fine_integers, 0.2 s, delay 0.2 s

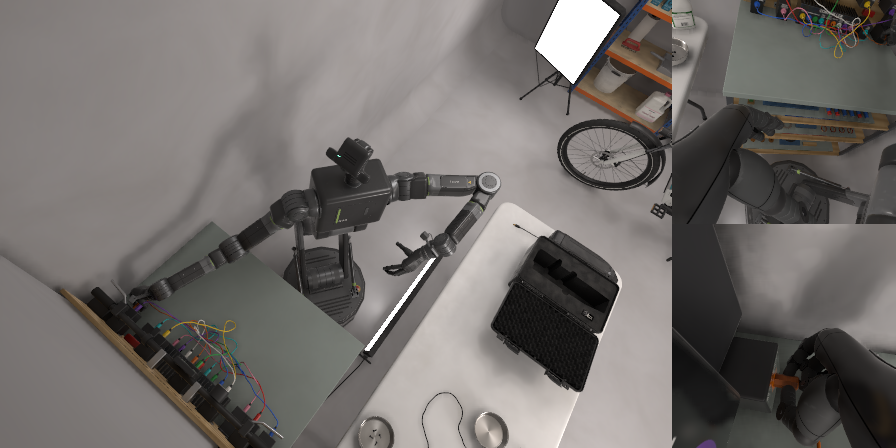R 128 -901 34, 38 -41 -83, -87 -46 -17, 0, tips 13 40 104, 18 61 107, 7 45 63, -10 43 56, -22 42 51. L 234 134 258, -63 -41 -66, -71 65 27, 96, tips 15 12 123, 21 -106 124, 4 -106 125, -13 -107 122, -28 -104 102. Base. Camera 755 -456 1720, -43 24 -87, 28 95 13
12814,-90128,3407,24270,-15431,8470,0,1320,4003,10447,1798,6115,10743,671,4510,6297,-994,4340,5557,-2195,4178,5087,23406,13387,25812,10445,-20469,1134,9600,1503,1199,12308,2109,-10567,12423,398,-10621,12530,-1255,-10690,12154,-2815,-10438,10221,0,0,0

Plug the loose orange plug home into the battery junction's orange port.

13610,-90895,4393,24220,-15236,8615,0,2278,6602,8258,2592,2947,8390,673,4436,6259,-1027,4274,5581,-2123,4094,5157,23451,13370,25802,10437,-20453,1134,9600,1502,1199,12308,2109,-10566,12424,398,-10619,12530,-1255,-10692,12154,-2815,-10437,10222,-4,7,-5
